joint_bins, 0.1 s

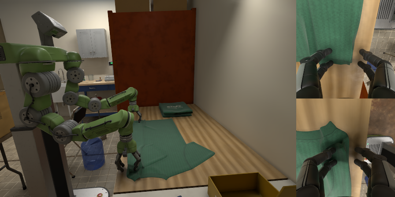R joints 11 -25 70 64 126 140 -65, 450 -270 18, 0 0 -100, -100 1 0, 46, tips 19 -31 146, 18 30 147, -18 31 147, -18 -32 147. L joints 17 -20 71 57 52 -137 34, 464 314 19, 1 0 -100, -100 1 -1, 68, tips 18 42 147, 18 -42 147, -18 -41 147, -18 42 147. Torso joints 662. Base. Camera 528 -935 533, 5 97 -25, 100 -6 -5

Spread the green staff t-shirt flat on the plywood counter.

128 126 129 129 128 128 128 100 128 127 128 128 128 128 128 128 128 128 127 128 128 126 129 129 128 128 128 136 128 128 128 128 128 128 128 128 128 128 128 128 128 128 128 128
